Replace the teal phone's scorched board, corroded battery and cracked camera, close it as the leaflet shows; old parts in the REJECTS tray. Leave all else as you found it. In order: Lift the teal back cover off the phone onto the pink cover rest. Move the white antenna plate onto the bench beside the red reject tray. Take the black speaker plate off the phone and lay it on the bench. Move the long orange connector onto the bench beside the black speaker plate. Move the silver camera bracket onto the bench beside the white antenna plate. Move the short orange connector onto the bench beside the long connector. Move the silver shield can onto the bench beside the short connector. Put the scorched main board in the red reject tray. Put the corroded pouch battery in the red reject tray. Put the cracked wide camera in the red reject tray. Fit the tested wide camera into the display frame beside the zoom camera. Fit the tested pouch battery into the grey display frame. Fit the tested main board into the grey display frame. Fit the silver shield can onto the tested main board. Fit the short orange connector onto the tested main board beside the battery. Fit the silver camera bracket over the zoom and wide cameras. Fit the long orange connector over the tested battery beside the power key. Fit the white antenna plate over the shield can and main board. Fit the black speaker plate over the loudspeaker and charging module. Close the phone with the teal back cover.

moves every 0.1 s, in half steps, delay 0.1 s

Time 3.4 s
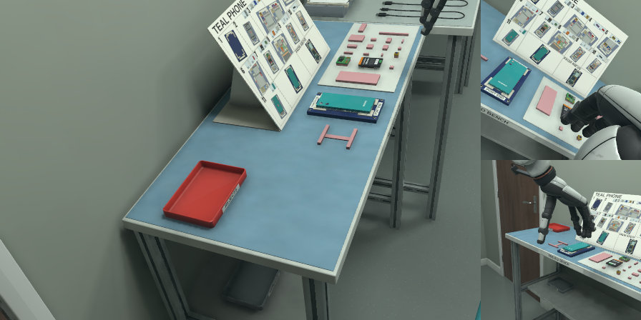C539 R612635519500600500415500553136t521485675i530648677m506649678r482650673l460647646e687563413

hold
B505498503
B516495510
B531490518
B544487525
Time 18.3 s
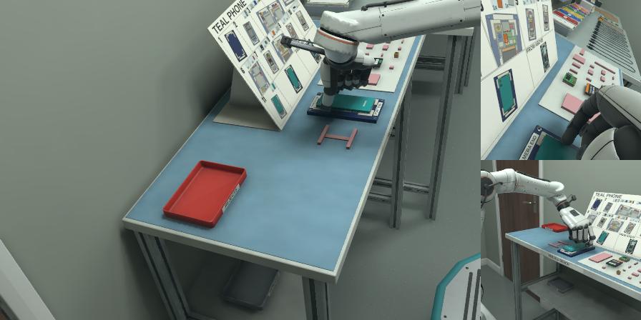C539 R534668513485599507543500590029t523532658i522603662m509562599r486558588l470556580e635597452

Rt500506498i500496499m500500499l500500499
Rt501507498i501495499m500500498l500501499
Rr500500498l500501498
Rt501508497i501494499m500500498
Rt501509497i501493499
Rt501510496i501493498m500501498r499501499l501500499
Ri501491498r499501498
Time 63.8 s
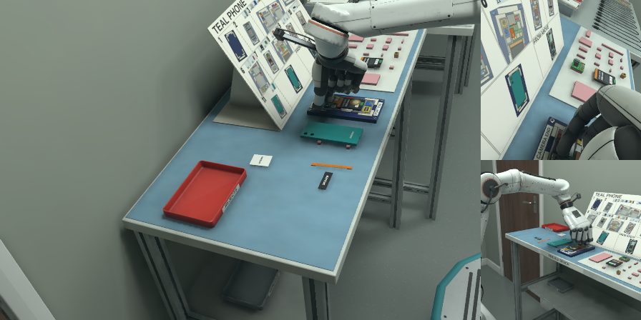C539 R528669511478597497548514587000t525553654i526579656m509564589r486561579l469560572e630599454

R503482501t501504498i501497498
R498472496t500502499i500498499m500499503r500499502l501499502
R486466478502496499500m500499504r500499504l501498503
R470468457504492498500m500499505l501498503
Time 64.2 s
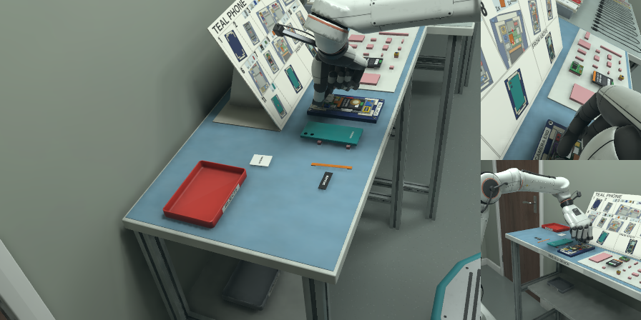C539 R528665510478597497548514587000t525554654i526580656m509563590r486560580l469559573e630599454

R454482435507486497500l501499502
R444494422509484496500r500500501
R439500413509484496500
R439500413507482497500
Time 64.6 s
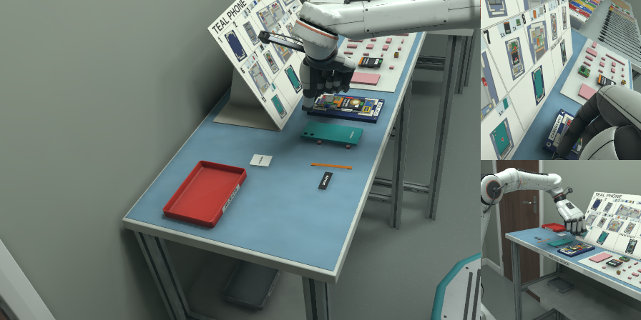C539 R517661496481598500539507592000t525554654i526580656m509563594r486559584l470558576e622602450

R439504413508482499500
R445510420508484499500
R462534445504488500500
R481554471500492500500
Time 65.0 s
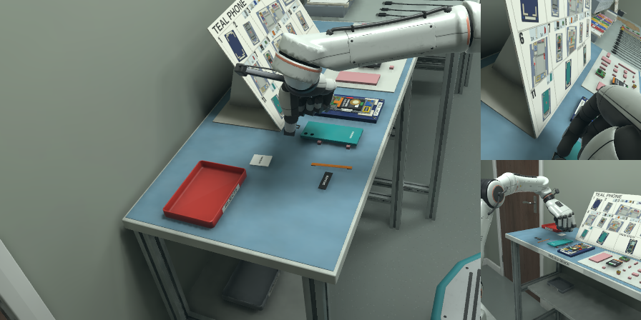C539 R505663478483598505528500596000t525553654i526580656m509563594r486559584l470558576e614606445

R494552492
R502536499
R503518501499500503500
R503506501
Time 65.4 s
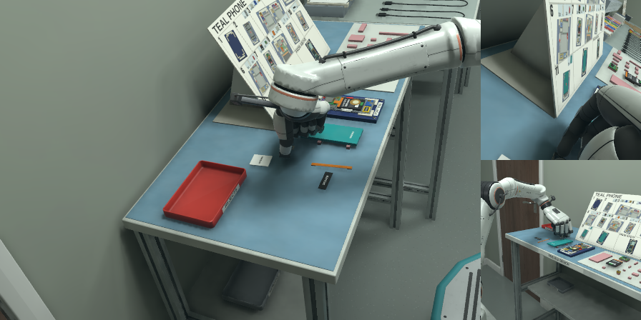C539 R503674475484599504526500597000t525554654i526580656m509563594r486559584l470558576e613607444

R503502501
hold
hold
hold
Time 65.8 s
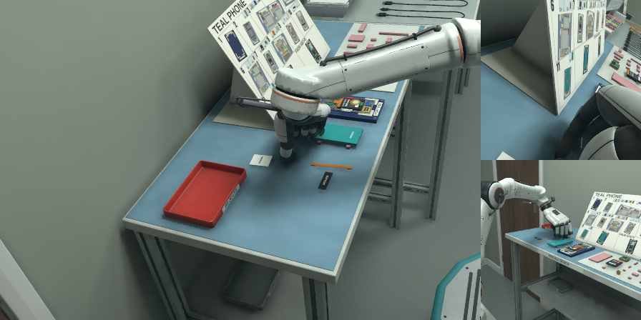C539 R503674475483598504526500597000t524553654i526580656m509563594r486559584l470558576e613606444

Rt500501500i500499500
Rt500499500i500501500
Rt500498500i500502500
Rt500497500i500503500
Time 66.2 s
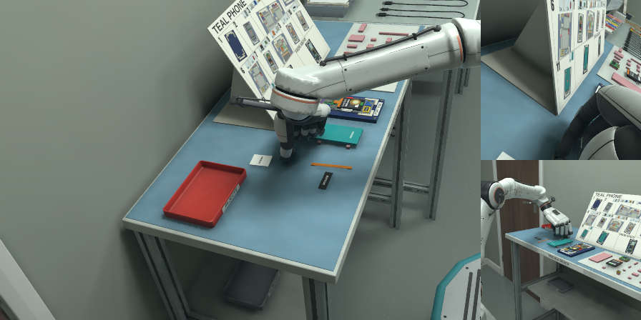C539 R503674475483598504526500597000t524553654i526580656m509563594r486559584l470558576e613607444

hold
Rt500498500
hold
hold
R503494501
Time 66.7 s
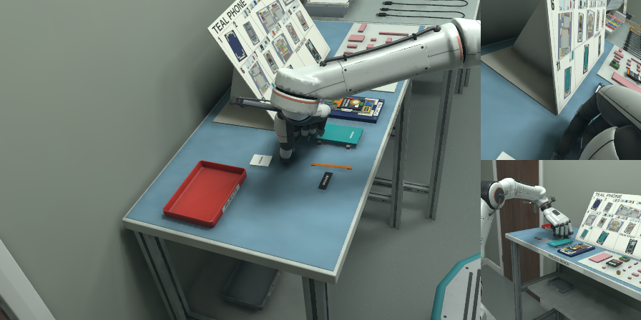C539 R503675476483598504526500597001t524550654i526583656m509563594r486559584l470558576e613606444

Ri499501500m500500503r500499503l500499502
Rm500498505r500497505l500498506
Rm500498506r500497505
Rm500498506r500498504l501499506
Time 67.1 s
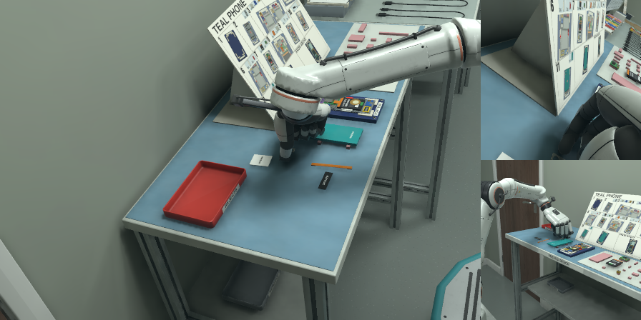C539 R503674476483598504526500597001t524550654i525584656m509561599r486557588l469556581e613606444

Rm500500503r500500503l501500503
R503494501i500501500m500502505r500501504l501500503
R503486501t500502499i500498499m500502502r500501502l501500500
R503472501t500501500i500499500m500501503r500500502l500500501
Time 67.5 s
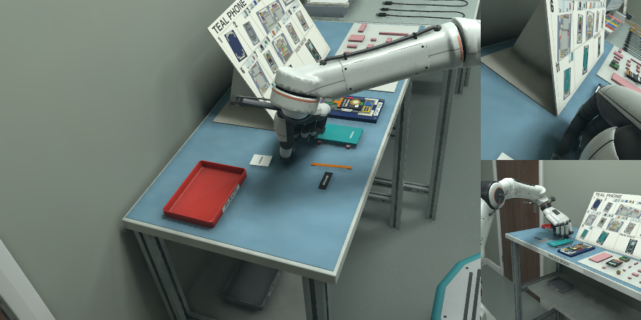C539 R503673476483598504526500597002t524550654i525585656m509562604r486557593l470556584e613606444

R506452504t500502500i500498500m500500501l500500499
R511440510500502500500t500503499i500497499m500500497r499501497l500501497
R533452534500506500500t501504498i501496498m500500495r500500496l501501496
R554472557500512500500t500499501i500500501m500500502r500500501l500500501
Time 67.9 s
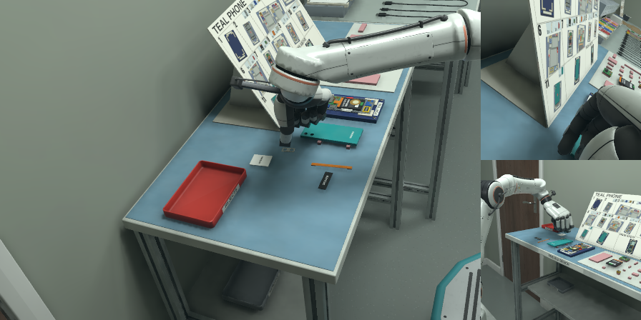C539 R506663479483598505528500596000t525553653i526581655m509562601r486557590l470556582e616605445

R566488569500514500500m499500503r500500503
R567494573500514500500r500500503
R570498574502516499500m500501501r500500501
R570498574501516497500t500499500
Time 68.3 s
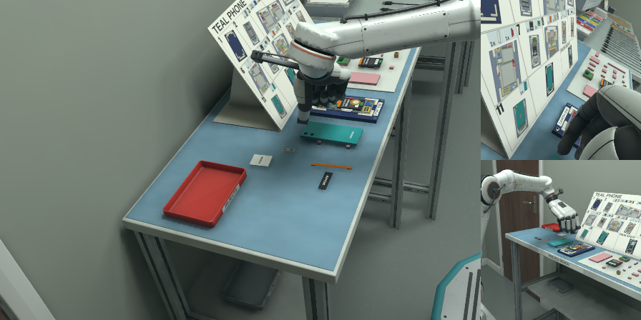C539 R520661495483598507538501592000t524551655i526583657m509561604r486557593l469556584e626600449

R569498572501516497500
R568500570502516499500
R556512558502512499500
R541522543501510497500
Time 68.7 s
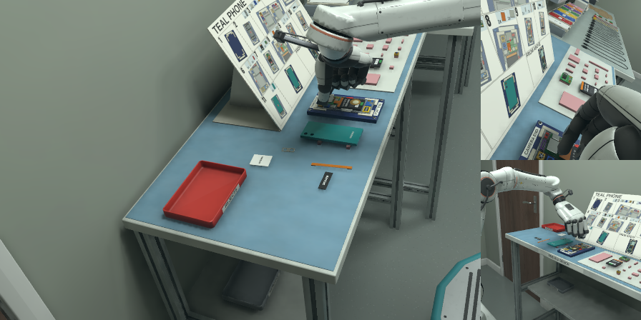C539 R534662509484598508548501588001t524551654i526583657m509562605r486557593l469556584e634598452

R521526523
R508526508
R502516499
hold
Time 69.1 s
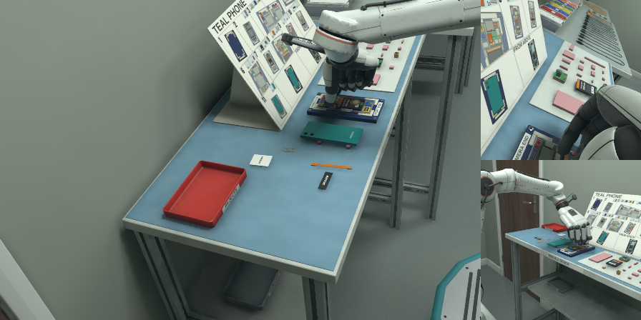C539 R536668512485598509550500587001t524551654i526583657m509562605r486557593l469556584e634598452

R502498499
hold
R502500499
R503504501
R503508501
